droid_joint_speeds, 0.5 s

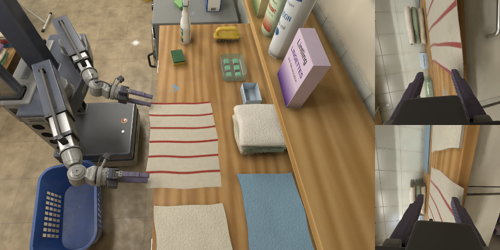R joints 64 90 37 74 -65 7, 513 -644 926, 97 0 -26, -26 0 -97, 50. L joints -60 28 44 -71 -54 -9, 512 -274 927, 96 -14 -26, -26 0 -97, 50. Torso joints 499. Camera 660 -924 1769, 2 52 -86, 100 -4 0

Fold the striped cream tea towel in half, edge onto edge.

[0.00, -0.002, -0.001, -0.30, -0.04, 0.12, 0.37, 0.00, 0.000, -0.001, 0.34, -0.05, -0.15, 0.37, -0.003]
